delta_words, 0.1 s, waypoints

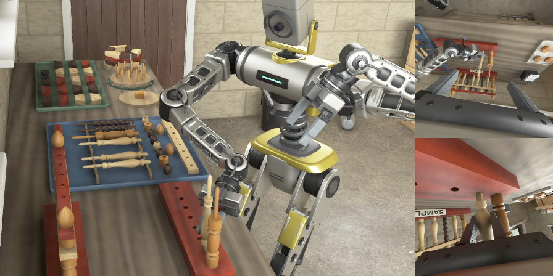R 47 818 1170, -38 50 -78, 90 1 -43, 28. L 247 523 1182, -53 85 -6, 11 0 -99, 110. Base. Camera 918, 3 43 90, 100 -6 0

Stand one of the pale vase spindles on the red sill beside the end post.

R down 10 tipright 1 close 10 L right 1 tipaway 0 B501500500
